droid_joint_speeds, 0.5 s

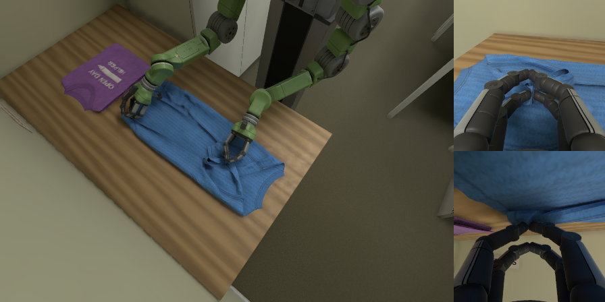R joints 5 -4 23 77 154 53 92, 656 -283 775, 76 -21 -61, 27 96 1, 0, tips 18 -8 144, 18 7 143, -18 5 143, -18 -5 143. L joints -21 -31 23 92 -53 -41 172, 526 166 782, 92 20 -34, 22 -98 0, 0, tips 18 3 147, 18 -6 148, -18 -2 146, -18 13 145. Torso joints 662. Base. Camera 786 369 1576, -32 -27 -91, -67 75 1

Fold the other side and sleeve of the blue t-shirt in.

[0.01, -0.09, 0.02, 0.09, 0.01, 0.02, -0.02, 1.00, 0.000, 0.000, 0.000, 0.000, 0.000, 0.000, 0.000, 0.000, 0.000, 0.000, 0.000, 0.000, 0.08, -0.11, 0.02, 0.06, 0.04, 0.24, -0.21, 1.00, 0.000, 0.000, 0.000, 0.000, 0.000, 0.000, 0.000, 0.000, 0.000, 0.000, 0.000, 0.000, 0.000, 0.000, 0.000, 0.000]
